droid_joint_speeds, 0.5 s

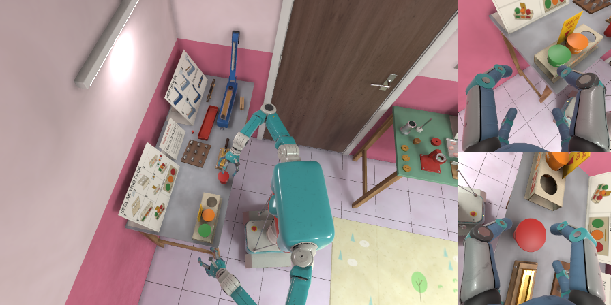R joints 23 79 -9 139 86 -64 97, 383 -254 122, 40 49 -77, 78 -63 0, 91, tips 0 -52 123, 39 0 123, 0 53 123, -98 0 106. L joints 82 91 -79 123 -78 32 -49, 480 241 158, 46 -58 -67, -25 -81 52, 90, tips 0 52 123, 51 0 123, 0 -52 123, -52 0 123. Torso joints 350. Base. Camera 398 407 1625, -2 -46 -89, -100 3 1

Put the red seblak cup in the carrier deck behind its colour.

[0.04, -0.25, -0.34, -0.07, -0.39, 0.03, 0.02, 0.28, 0.000, 0.000, 0.000, 0.000, 0.000, 0.000, 0.000, 0.000, 0.000, 0.000, 0.000, 0.000, 0.00, 0.00, 0.00, 0.00, 0.00, 0.00, 0.00, 0.28, 0.000, 0.000, 0.000, 0.000, 0.000, 0.000, 0.000, 0.000, 0.000, 0.000, 0.000, 0.000, 0.000, 0.000, 0.000, 0.000]
